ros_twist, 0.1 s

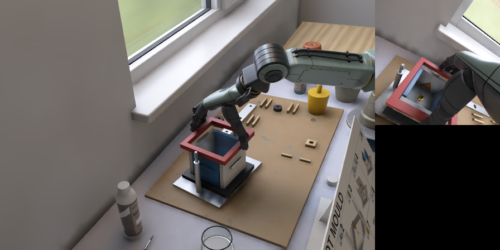R 622 247 893, 3 6 -100, 97 -25 1, 115, tips 20 -23 141, 28 135 145, 5 135 145, -16 135 140. Camera 320 1020 1478, 38 -75 -55, -91 -41 -7

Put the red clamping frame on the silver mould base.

twist: {linear: {x: 0.000, y: 0.000, z: 0.000}, angular: {x: 0.00, y: 0.00, z: 0.00}}
gripper: {position: 0.115}
thumb: {thumb_x: 0.000, thumb_y: 0.000, thumb_z: 0.000}
index: {index_x: 0.000, index_y: 0.000, index_z: 0.000}
middle: {middle_x: 0.000, middle_y: 0.000, middle_z: 0.000}
ring: {ring_x: -0.005, ring_y: 0.012, ring_z: -0.006}
